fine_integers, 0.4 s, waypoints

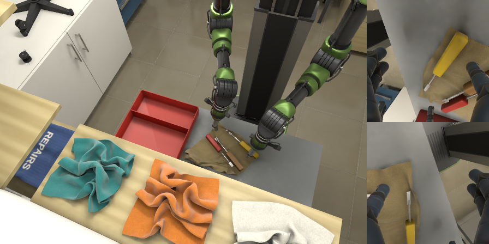R 329 -112 69, -34 10 -94, -90 27 35, 118, tips 0 -68 145, 12 67 147, -12 67 147. L 403 54 66, -34 -10 -94, 93 -17 -32, 118, tips 0 68 146, 12 -67 147, -12 -67 147. Base. Camera 951 33 1183, -42 -24 -88, -38 92 -8
32863,-11181,6945,17298,-23197,-4179,11756,0,-6777,14530,1152,6662,14665,-1151,6716,14663,40281,5413,6623,-22441,-19210,4894,11765,0,6770,14595,1152,-6719,14677,-1151,-6690,14658,0,0,0

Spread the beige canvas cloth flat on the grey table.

32843,-11081,6435,17304,-23202,-4166,11792,0,-6788,14513,1152,6698,14656,-1151,6710,14616,40232,5379,6171,-22435,-19210,4900,11765,0,6798,14587,1151,-6658,14671,-1151,-6691,14654,-2,-4,-1
